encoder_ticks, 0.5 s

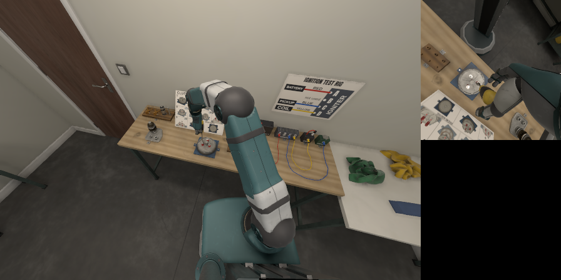R joints -27 43 82 54 -142, 599 241 278, 60 -11 -79, -78 16 -61, 67, tips 15 6 124, 24 88 125, 6 87 125. Torso joints 833. Base. Head 1 54. Camera 13 175 925, 59 1 -81, 2 -100 0
1738,2540,2982,2665,438,67,15,6,124,24,88,125,6,87,125,833,0,0,2048,2059,2662

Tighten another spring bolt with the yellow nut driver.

1753,2519,3021,2651,101,67,15,6,124,24,88,125,6,87,125,833,0,0,2048,2058,2662
